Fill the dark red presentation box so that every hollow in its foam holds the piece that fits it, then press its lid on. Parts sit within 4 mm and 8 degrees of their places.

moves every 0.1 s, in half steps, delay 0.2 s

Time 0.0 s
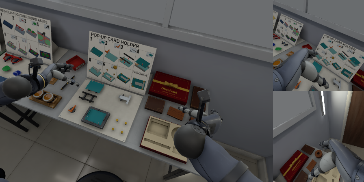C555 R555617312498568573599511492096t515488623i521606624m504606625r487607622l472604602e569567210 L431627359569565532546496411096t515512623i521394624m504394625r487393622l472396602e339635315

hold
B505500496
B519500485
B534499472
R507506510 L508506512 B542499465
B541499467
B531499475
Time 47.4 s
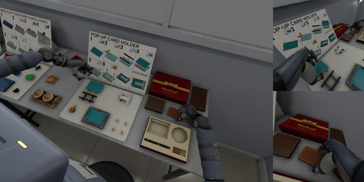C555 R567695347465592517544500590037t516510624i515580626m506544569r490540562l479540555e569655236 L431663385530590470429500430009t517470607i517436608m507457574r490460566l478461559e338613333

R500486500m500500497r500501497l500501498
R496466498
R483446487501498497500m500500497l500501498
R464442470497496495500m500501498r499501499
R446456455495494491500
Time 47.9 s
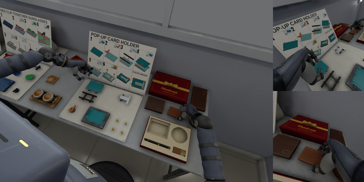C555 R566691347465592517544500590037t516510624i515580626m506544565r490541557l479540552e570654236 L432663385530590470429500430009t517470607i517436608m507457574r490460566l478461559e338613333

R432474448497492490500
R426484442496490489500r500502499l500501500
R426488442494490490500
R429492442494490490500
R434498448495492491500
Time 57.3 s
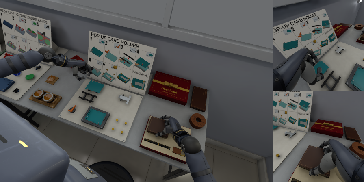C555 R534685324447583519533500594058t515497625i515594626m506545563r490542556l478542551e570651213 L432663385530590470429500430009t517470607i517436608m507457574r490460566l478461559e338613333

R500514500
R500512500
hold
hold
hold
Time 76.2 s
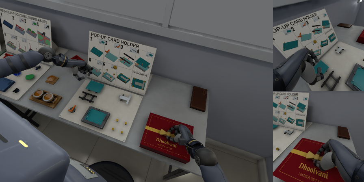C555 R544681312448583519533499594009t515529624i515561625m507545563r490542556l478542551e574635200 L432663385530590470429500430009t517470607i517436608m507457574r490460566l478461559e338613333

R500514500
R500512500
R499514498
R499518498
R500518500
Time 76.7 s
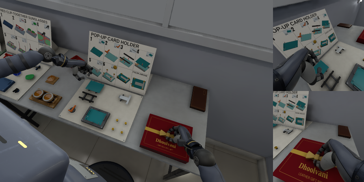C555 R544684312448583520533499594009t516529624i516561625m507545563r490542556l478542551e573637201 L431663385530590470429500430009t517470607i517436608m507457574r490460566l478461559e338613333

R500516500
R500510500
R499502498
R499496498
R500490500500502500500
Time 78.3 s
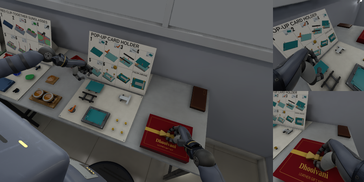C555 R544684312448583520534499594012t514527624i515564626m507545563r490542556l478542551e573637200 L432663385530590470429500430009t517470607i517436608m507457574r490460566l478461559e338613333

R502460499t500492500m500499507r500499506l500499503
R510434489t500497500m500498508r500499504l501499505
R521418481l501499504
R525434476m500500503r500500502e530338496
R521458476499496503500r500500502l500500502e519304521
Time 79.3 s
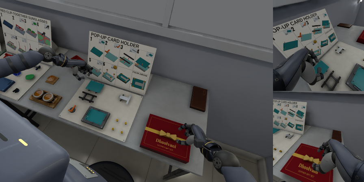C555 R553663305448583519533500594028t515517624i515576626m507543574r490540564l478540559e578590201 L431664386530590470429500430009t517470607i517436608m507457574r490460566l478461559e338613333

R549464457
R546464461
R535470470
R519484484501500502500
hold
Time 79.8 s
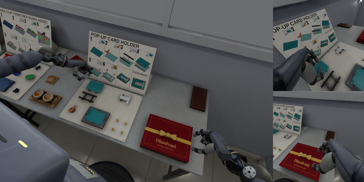C555 R565653295448583519534499594028t515517624i515576626m507543574r490540566l478539559e571584189 L432663385530590470429500430009t517470607i517436608m507457574r490460566l478461559e338613333

hold
R498502501
hold
hold
hold
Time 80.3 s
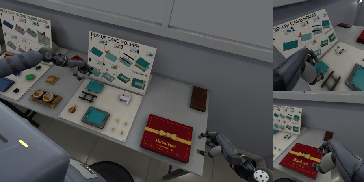C555 R567651293447583520534499594028t515517624i515576626m507543574r490540566l478539559e570584188 L432663385530590470429500430009t517470607i517436608m507457574r490460566l478461559e338613333

hold
hold
hold
hold
hold
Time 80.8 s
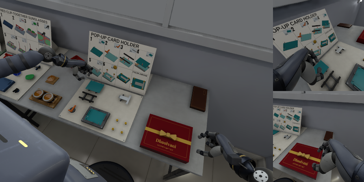C555 R567651293447583520534499594028t515517624i515576626m507543574r490540566l478539559e570584188 L432663385530590470429500430009t517470607i517436608m507457574r490460566l478461559e338613333

hold
hold
hold
hold
hold
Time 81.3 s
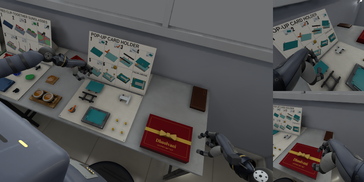C555 R567651293447583520534499594028t515517624i515576626m507543574r490540566l478539559e570584188 L432663385530590470429500430009t517470607i517436608m507457574r490460566l478461559e338613333

done
